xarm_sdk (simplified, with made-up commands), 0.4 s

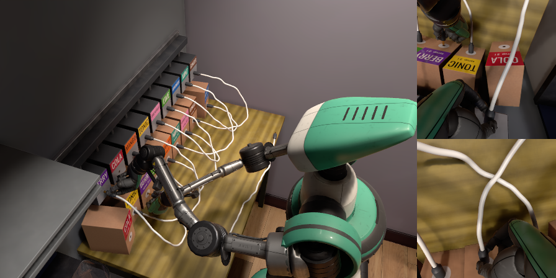R 641 -102 57, 69 -66 -30, 3 44 -90, 3, tips 16 35 124, 15 61 125, 7 45 62, -10 44 56, -22 42 51. L 704 80 267, 77 57 -30, 3 44 90, 2, tips 18 -36 123, 15 -61 126, 7 -46 63, -10 -43 56, -22 -42 51. Base. Camera 156 761 1264, 21 -70 -68, -96 -29 0
right.set_servo_cartesian([641.1, -102.2, 57.1, -108.4, 19.0, -139.7])
right.set_gripper_position(28)
right.move_thumb(15.7, 34.7, 123.7)
right.move_index(15.3, 60.9, 125.4)
right.move_middle(6.9, 44.9, 62.3)
right.move_ring(-10.0, 43.5, 55.7)
right.move_little(-21.8, 41.7, 50.5)
left.set_servo_cartesian([704.5, 80.0, 266.5, 108.4, 18.5, 132.6])
left.set_gripper_position(20)
left.move_thumb(17.9, -36.2, 123.1)
left.move_index(15.5, -61.0, 125.7)
left.move_middle(6.7, -45.7, 62.5)
left.move_ring(-10.4, -42.9, 56.1)
left.move_little(-22.5, -42.2, 50.9)
base.move(0.0, 0.0, 0.0)

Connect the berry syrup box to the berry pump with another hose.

right.set_servo_cartesian([647.7, -102.7, 54.1, -108.4, 19.0, -139.7])
right.set_gripper_position(0)
right.move_thumb(17.0, 53.6, 116.8)
right.move_index(18.4, 41.2, 117.6)
right.move_middle(6.8, 45.7, 61.6)
right.move_ring(-10.2, 43.7, 55.6)
right.move_little(-21.4, 41.7, 50.6)
left.set_servo_cartesian([721.8, 82.0, 269.4, 115.7, 24.8, 135.9])
left.set_gripper_position(0)
left.move_thumb(21.5, -72.8, 102.6)
left.move_index(24.6, -20.1, 101.6)
left.move_middle(6.6, -45.3, 61.8)
left.move_ring(-9.9, -43.3, 55.6)
left.move_little(-22.1, -42.2, 50.9)
base.move(-0.4, 0.0, 0.0)
